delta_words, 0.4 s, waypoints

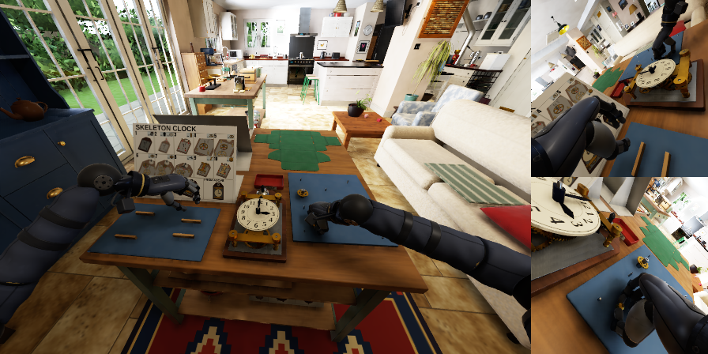R 170 506 386, 0 100 0, -26 0 97, 1, tips 18 34 106, 19 57 108, 7 45 63, -10 43 55, -22 42 51. L -240 401 398, 20 97 17, -74 26 -62, 25, tips 15 -27 124, 24 -67 125, 6 -67 125, -10 -41 66, -22 -39 60. Base. Camera 513, 0 60 80, 100 0 0

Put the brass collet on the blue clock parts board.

R right 0 open 4t500497501i500503500m500499501r500500500l501499501 L right 0 open 1t500500500i499500500m500500500r500500500l500500500
